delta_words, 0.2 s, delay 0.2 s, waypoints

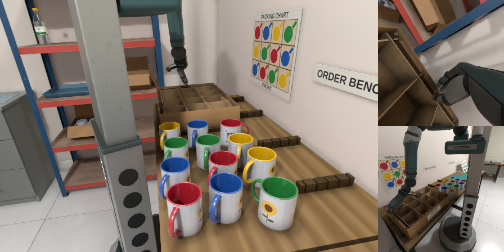R -36 315 1357, 30 94 15, -21 -9 97, 14, tips 15 32 125, 21 61 125, 4 61 126. Base. Camera 442, -2 41 91, 100 5 0

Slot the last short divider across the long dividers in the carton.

R right 6 down 3 near 13 tipaway 0 open 1t500499500i500501500m500501500 B500500500
